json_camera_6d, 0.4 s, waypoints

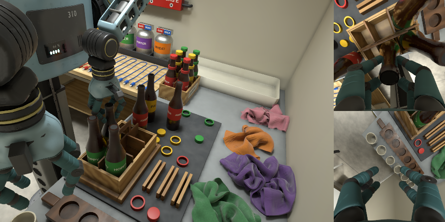R -188 114 317, -11 80 59, 90 -17 40, 43, tips 19 -29 131, 19 30 131, -19 30 131, -19 -29 131. L -186 9 643, -10 79 60, -75 33 -57, 23, tips 19 20 130, 19 -19 131, -19 -5 126, -19 5 126. Base. Camera 608, 11 -80 -59
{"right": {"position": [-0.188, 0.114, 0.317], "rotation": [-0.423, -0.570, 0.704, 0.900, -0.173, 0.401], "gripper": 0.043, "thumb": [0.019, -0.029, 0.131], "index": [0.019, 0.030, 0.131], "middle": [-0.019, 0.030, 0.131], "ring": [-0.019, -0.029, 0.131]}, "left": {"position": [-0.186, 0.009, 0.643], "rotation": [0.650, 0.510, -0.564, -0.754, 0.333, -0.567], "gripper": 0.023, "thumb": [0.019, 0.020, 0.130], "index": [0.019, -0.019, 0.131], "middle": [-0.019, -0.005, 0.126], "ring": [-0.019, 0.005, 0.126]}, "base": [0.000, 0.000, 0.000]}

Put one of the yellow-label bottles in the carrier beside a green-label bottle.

{"right": {"position": [-0.188, 0.114, 0.317], "rotation": [-0.423, -0.573, 0.702, 0.900, -0.176, 0.399], "gripper": 0.043, "thumb": [0.019, -0.029, 0.131], "index": [0.019, 0.030, 0.131], "middle": [-0.019, 0.029, 0.131], "ring": [-0.019, -0.030, 0.131]}, "left": {"position": [-0.187, 0.013, 0.645], "rotation": [0.654, 0.506, -0.563, -0.749, 0.325, -0.577], "gripper": 0.008, "thumb": [0.019, 0.018, 0.130], "index": [0.019, -0.016, 0.129], "middle": [-0.019, -0.004, 0.125], "ring": [-0.019, 0.004, 0.125]}, "base": [0.000, 0.000, 0.000]}
